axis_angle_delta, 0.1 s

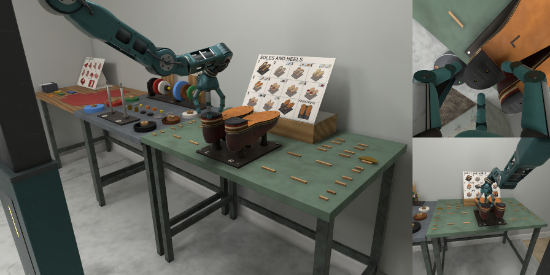R 592 -23 189, 0 -1 -100, 23 -97 1, 86, tips 0 -51 153, 44 26 153, -44 26 153. Base. Camera -317 -905 553, 66 66 -35, 69 -72 -6

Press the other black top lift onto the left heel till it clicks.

position: 0.0 0.0 0.1; rotation: 0.14 -0.96 -0.25 0.1; gripper: 8.7; thumb: 0.0 -0.1 0.0; index: 0.0 0.0 0.0; middle: -0.1 0.1 0.0
